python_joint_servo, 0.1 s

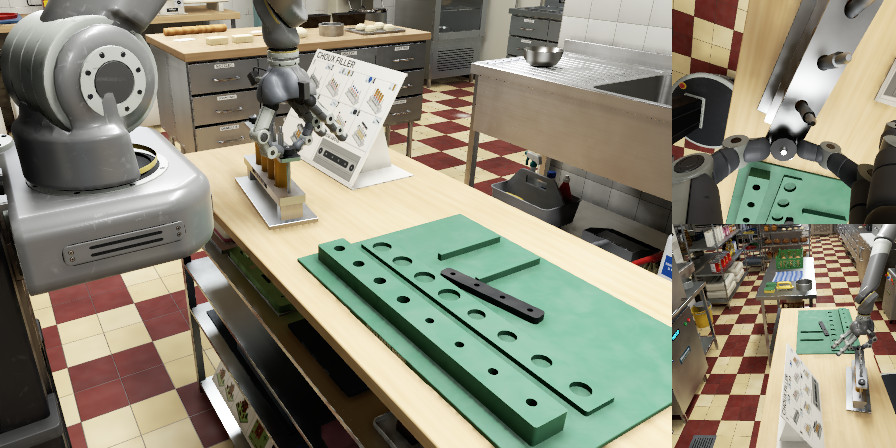R joints -19 38 28 106 -39 48 36, 463 359 997, 2 1 -100, 97 24 3, 27, tips 0 -27 158, 30 121 160, 0 24 160, -30 124 157. Torso joints 869. Base. Camera -19 -650 1375, 46 78 -44, 86 -51 0
arm.servo_j([-0.339, 0.661, 0.495, 1.848, -0.689, 0.842, 0.631])
arm.gripper.move(0.027)
arm.move_thumb(0.000, -0.027, 0.158)
arm.move_index(0.030, 0.121, 0.160)
arm.move_middle(0.000, 0.024, 0.160)
arm.move_ring(-0.030, 0.124, 0.157)
torso.move(0.869)
base.move(0.000, 0.000, 0.000)

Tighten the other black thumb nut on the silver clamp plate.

arm.servo_j([-0.362, 0.654, 0.467, 1.848, -0.665, 0.837, 0.730])
arm.gripper.move(0.010)
arm.move_thumb(0.000, -0.017, 0.153)
arm.move_index(0.030, 0.119, 0.162)
arm.move_middle(0.000, 0.005, 0.150)
arm.move_ring(-0.030, 0.117, 0.163)
